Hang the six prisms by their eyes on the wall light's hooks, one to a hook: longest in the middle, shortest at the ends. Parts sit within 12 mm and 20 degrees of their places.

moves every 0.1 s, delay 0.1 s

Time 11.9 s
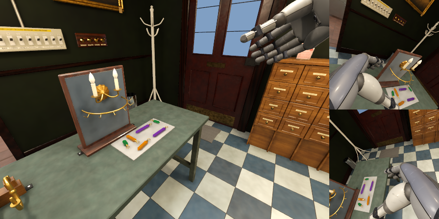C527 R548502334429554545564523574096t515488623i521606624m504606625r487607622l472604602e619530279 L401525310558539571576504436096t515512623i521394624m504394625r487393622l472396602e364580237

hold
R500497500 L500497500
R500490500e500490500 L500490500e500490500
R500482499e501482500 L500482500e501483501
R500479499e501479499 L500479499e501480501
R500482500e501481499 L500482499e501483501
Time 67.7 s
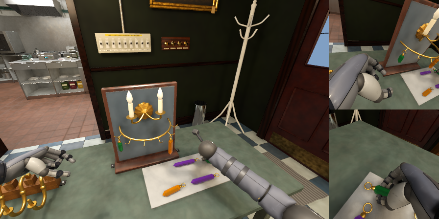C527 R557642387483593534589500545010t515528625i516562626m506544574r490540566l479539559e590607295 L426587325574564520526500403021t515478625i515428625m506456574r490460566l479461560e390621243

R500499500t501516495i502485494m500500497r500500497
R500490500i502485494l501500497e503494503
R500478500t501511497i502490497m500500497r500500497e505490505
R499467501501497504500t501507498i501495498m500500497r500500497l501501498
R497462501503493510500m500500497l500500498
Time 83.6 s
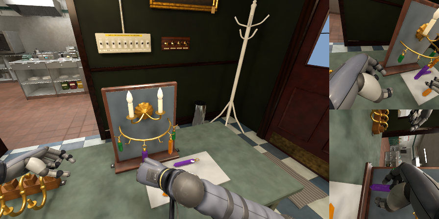C527 R488611337500573568403483519021t516522625i515572626m506543574r490541566l479540559e581615292 L426587325574564520526500403021t515478625i515428625m506456574r490460566l479461560e390620243

R522516509473521514500
R522517511473521514500
R522518511473521515500
R523518511474521514500
R522517512476520513500
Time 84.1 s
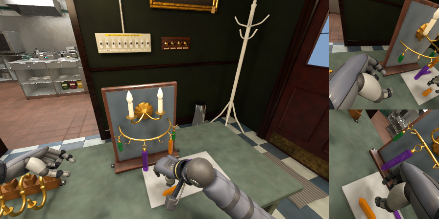C527 R501622340491598518430481568021t516522625i515572626m506543574r490541566l478539560e583622283 L426587325574564520526500403021t515478625i515428625m506456574r490460566l479461560e390621243

R519515511479518511500
R516513509482515509500
R512510506487511507500
R508507504492508505500
R505504502495504503500
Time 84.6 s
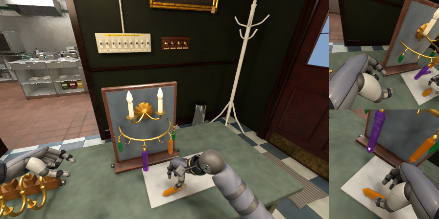C527 R509629344475596490453497588021t516522625i515572626m506543574r490541566l478539560e583625280 L426587325574564520526500403021t515478625i515428625m506456574r490460566l479461560e390620243

hold
hold
R500501501
R501509501
R501518501
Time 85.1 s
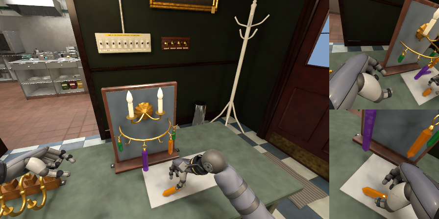C527 R510631345472595487456500590021t516522625i515572626m506543574r490541566l478539560e583625278 L426587325574564520526500403021t515478625i515428625m506456574r490460566l479461560e390620243

R501521500
R501521500
R500516500
R500511500
R500506500
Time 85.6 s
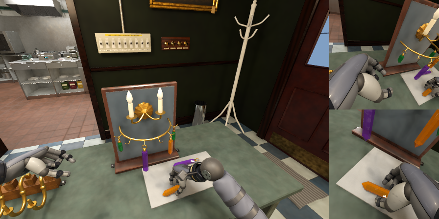C527 R510640345472595486456500590021t516522625i515572626m506543574r490541566l478539560e583628275 L426587325574564520526500403021t515478625i515428625m506456574r490460566l479461560e390620243

R500504499
hold
Rt499500500
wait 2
R500501500t499505500i500494500
R500500500
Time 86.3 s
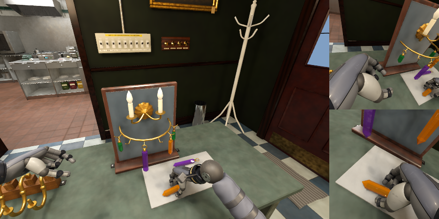C527 R510642345472595487456500590020t516523625i515572626m506543574r490541566l478539560e584628274 L426587326574564520526500403021t515478625i515428625m506456574r490460566l479461560e390621243

Rt499506500i500493500
Rt500506500i501493500
Rt500506500i501493500
Rt500506500i501493500
Rt499504499i500495499
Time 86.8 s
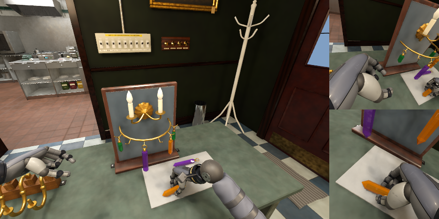C527 R510642345472595486456500590010t515528625i516563626m506544574r490541566l478539560e584628274 L426587325574564520526500403021t515478625i515428625m506456574r490460566l479461560e390621243

Rt500510497i501490497m500500498r500500498l501500499
Rt501516494i502485494m500500497r500500497l501500497
Rt501513496i502489496m500500497
R500499500t500509498i501493498m500500497r500500497l501500497
R500489500m500500497r500500497l501500497
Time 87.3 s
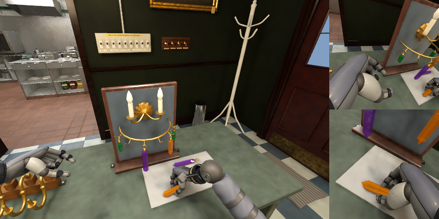C527 R510642345472595486456500590008t515529624i515561626m506544571r490541564l479539557e584628274 L426587325574564520526500403021t515478625i515428625m506456574r490460566l479461560e390621243

R499478500501499499500m500500497
R495468497505498496500t501508498m500500497r500500497l500501498
R490463493510496492500
R481463489517492487500t501509498i501490497m500500497r500501497l500501498
R473467485523490482500t501511497i502489496m500500497
